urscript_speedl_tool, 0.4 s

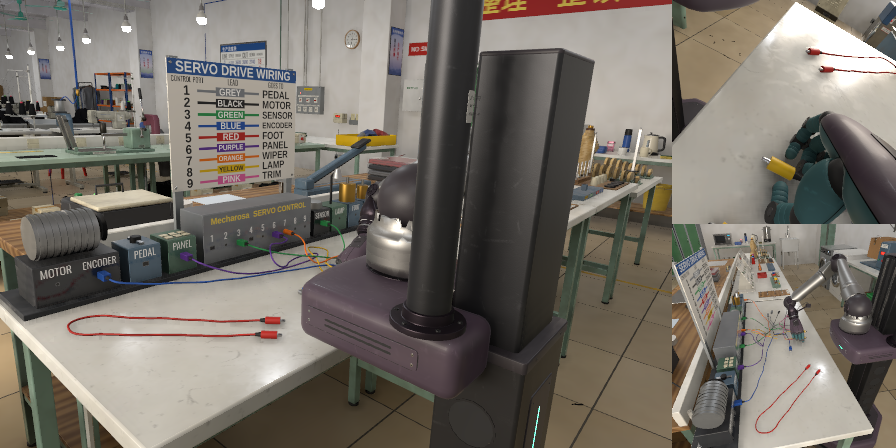R 78 407 964, 15 98 -14, -70 0 -72, 15, tips 17 26 106, 17 68 107, 6 43 74, -10 40 66, -22 39 59. Base. Camera 403, 1 25 97, 100 -4 0

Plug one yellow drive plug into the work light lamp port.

speedl(in_tool([0.000, 0.000, 0.000, 0.00, 0.00, 0.00]), a=5)
rq_move(235)
set_thumb([0.002, 0.013, 0.000])
set_index([0.004, -0.015, 0.000])
set_middle([0.000, 0.000, 0.000])
set_ring([0.000, 0.000, 0.000])
set_little([0.000, 0.000, 0.000])
set_base([0.000, 0.000, 0.000])
